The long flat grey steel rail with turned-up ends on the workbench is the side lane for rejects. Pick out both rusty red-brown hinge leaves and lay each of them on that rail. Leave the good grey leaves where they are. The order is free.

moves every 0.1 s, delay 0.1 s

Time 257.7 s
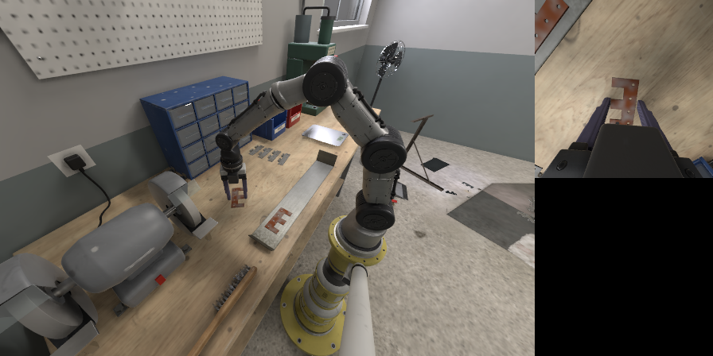C541 R471630367500600500401500489046e527525347

R501501500500500500490
R500501500500500500490
R500502500500500500490
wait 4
R502488500
R506475500500501500500
R517468500500506500500
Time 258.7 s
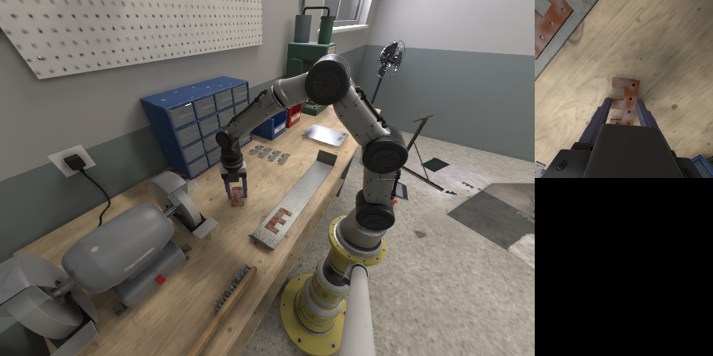C541 R472625367500600500401500489046e530523346

R530471499500512500500
R537480499500515500500
R541490499500517500500
R542496498500518499500
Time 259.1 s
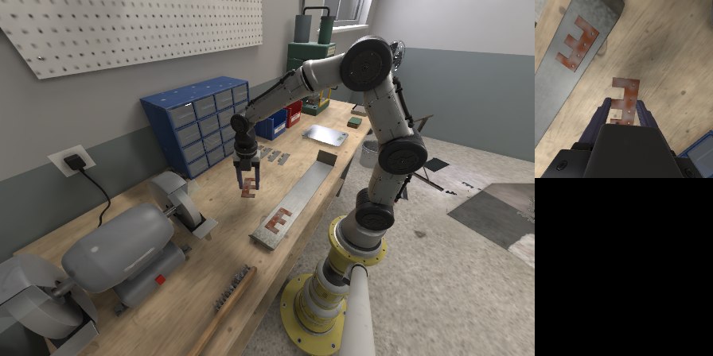C541 R485616367499600500400499508046e542517343

R542499498500518499500
R543500499500517499500
R543500499500517500500
R542502498500518500500
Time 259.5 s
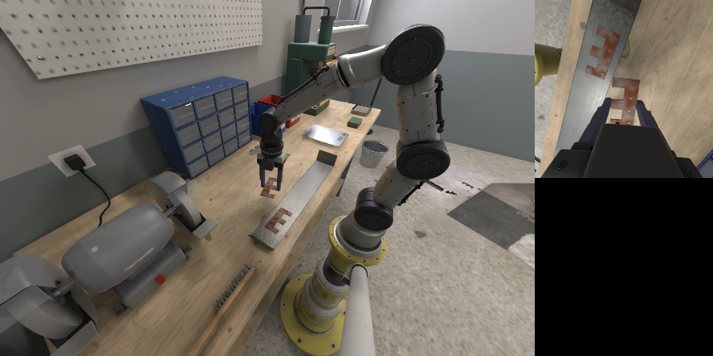C541 R504616366500600500406500534046e557513338

R541506498500517499500
R538513499500514499500
R532519499500510499500
R521522499500505499500
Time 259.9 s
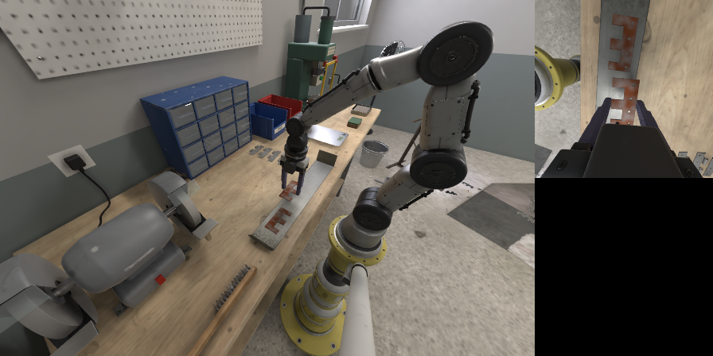C541 R523621366500600500417500557046e569512332

R510522500
R504518500
R501513500
R500507500
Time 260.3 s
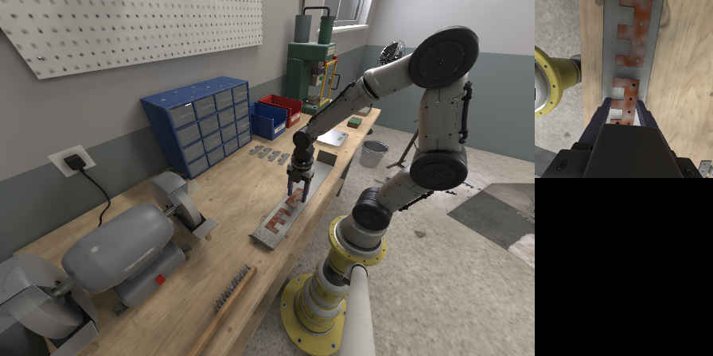C541 R526629366500600500418500557046e566514335

hold
hold
R500500500
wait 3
R500500500500500500520
hold
hold
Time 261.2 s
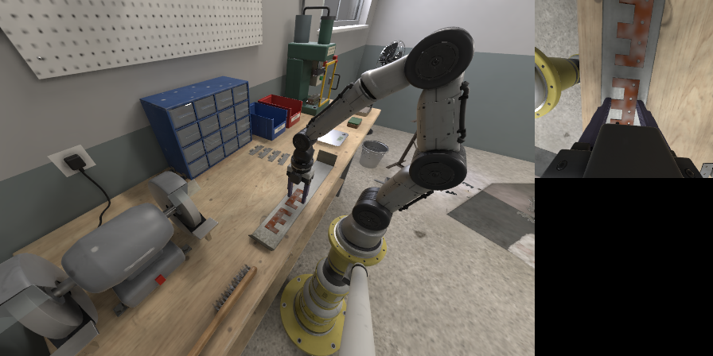C541 R526629366500600500418500557054e566514335

hold
R500496500
R500487500
R499478500
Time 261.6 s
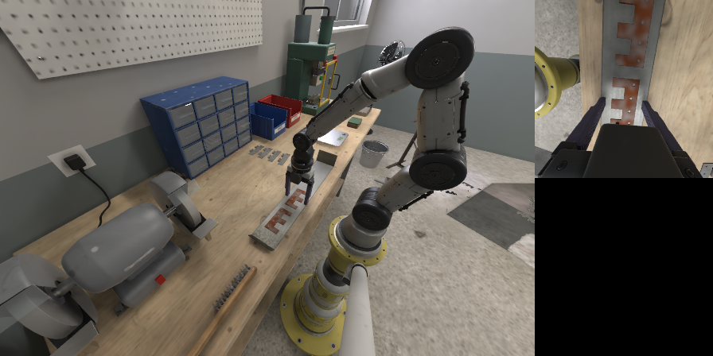C541 R526629366500600500418500557066e566514335

R500471500
R500469500
R500471500
R500474500
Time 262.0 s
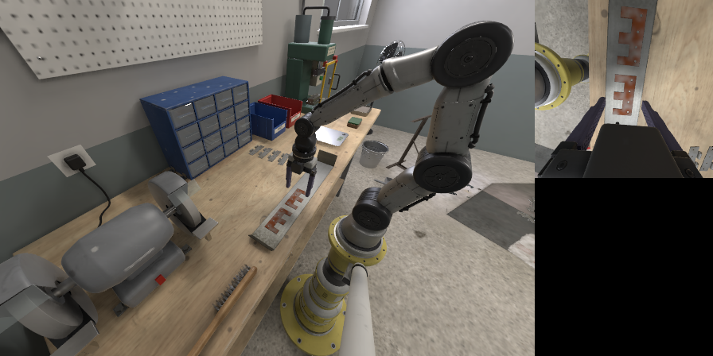C541 R526616366500600500418500557066e575511328

R500479500
R500485500
R500493500
R500498500
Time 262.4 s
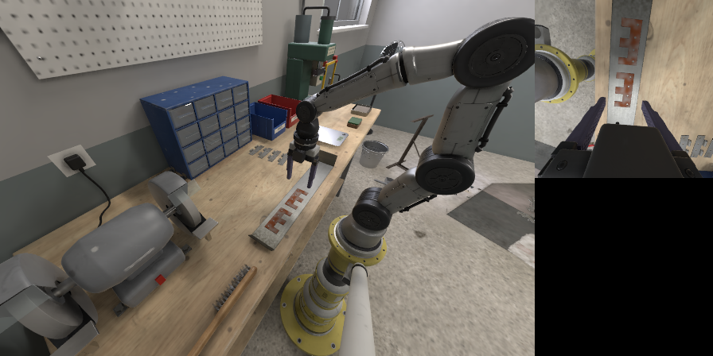C541 R526607366500600500418500557066e578511326

hold
hold
hold
hold
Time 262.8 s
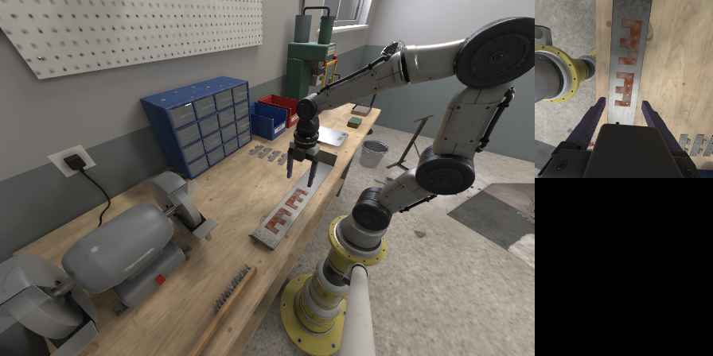C541 R526607366500600500418500557066e578511326

hold
hold
hold
hold
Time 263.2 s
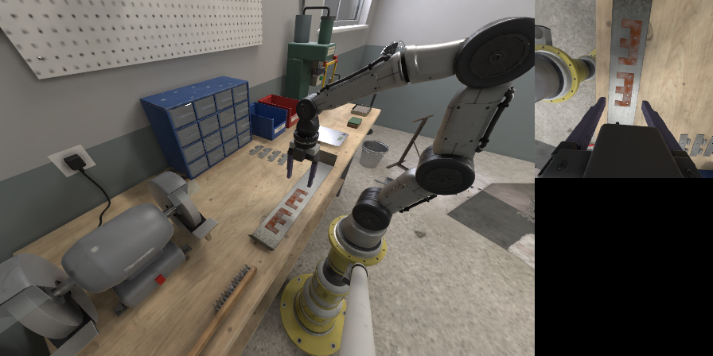C541 R526607366500600500418500557066e577511326

hold
hold
hold
hold
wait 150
done
